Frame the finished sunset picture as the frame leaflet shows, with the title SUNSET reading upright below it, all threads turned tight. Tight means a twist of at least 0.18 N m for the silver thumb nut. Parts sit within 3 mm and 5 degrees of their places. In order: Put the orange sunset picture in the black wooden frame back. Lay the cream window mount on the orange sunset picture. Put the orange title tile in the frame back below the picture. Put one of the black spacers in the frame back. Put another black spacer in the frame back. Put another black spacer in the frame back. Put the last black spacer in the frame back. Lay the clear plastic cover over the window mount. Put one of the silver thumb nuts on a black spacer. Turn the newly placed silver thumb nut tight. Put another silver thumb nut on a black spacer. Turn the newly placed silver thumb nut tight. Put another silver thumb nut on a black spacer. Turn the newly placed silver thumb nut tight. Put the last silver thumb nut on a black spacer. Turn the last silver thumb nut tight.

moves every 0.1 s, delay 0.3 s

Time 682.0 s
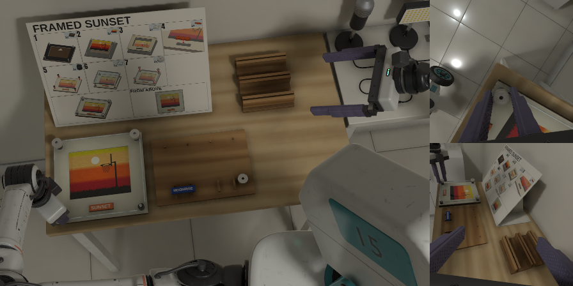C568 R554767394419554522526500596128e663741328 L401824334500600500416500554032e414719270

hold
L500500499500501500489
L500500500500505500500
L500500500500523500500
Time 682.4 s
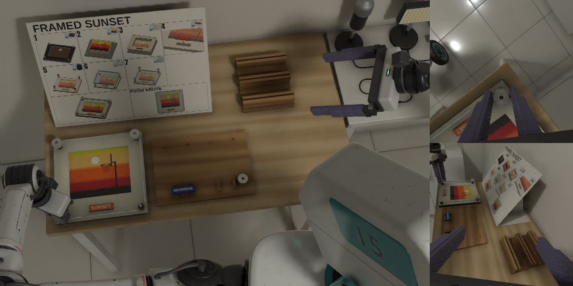C568 R554767394419554522526500597128e663740328 L401824334500600500407500538032e414720269

L500500500500541500500
L500500500500550500500
L500500500500552500500
L500500500500552500500
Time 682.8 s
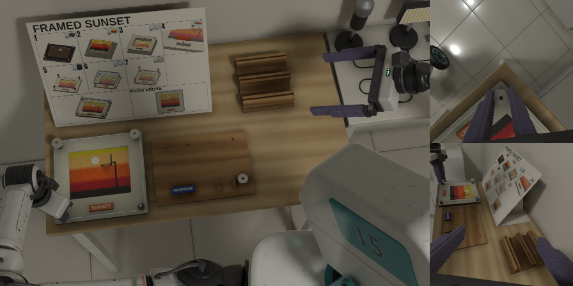C568 R554767394419554522526500597128e663740328 L401824334500600500419500559024e414720269

L500500500500552500500
L500500500500552500500e500503497
L500500500500553500500
L500500500500553500500
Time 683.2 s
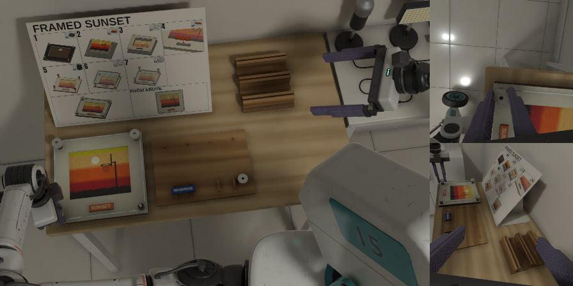C568 R554767394419554522526500597128e663740328 L401824334500600500483500599024e414720269

L500500500500552500500
L500500500500552500500
L500500500500552500500
L500500500500552500500
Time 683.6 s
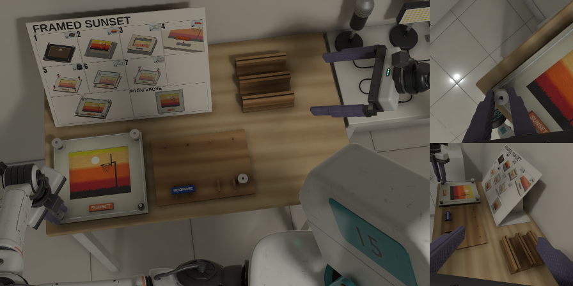C568 R554767394419554522526500596128e663741328 L401824334500600500558500581024e414721269

L500500500500552500500e500502498
L500500500500553500500
L500500500500553500500
L500500500500552500500
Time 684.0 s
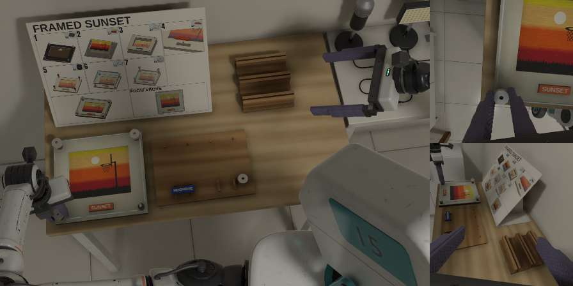C568 R554767394419554522526500596128e663741328 L401824334500600500599500517024e414721269

L500500500501552500500
L500499500501552500500
L500499500500552500500e500503497
L500499500500552500500
